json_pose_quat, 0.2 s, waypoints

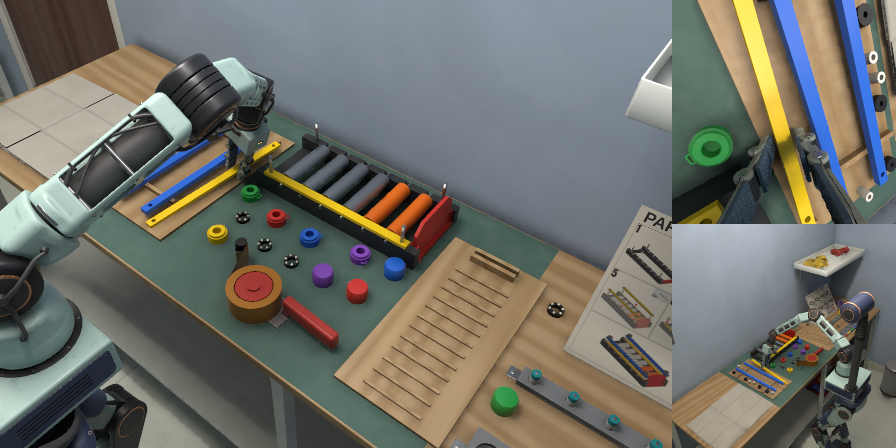R 630 176 37, 7 36 -93, 8 93 36, 29. Base. Camera -100 -663 924, 57 42 -70, 61 -79 2
{"arm": {"position": [0.630, 0.176, 0.037], "rotation": [0.029, 0.047, 0.981, 0.184], "gripper": 0.029}, "base": [0.000, 0.000, 0.000]}

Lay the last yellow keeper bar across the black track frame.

{"arm": {"rotation": [0.025, 0.054, 0.981, 0.182], "gripper": 0.001}}
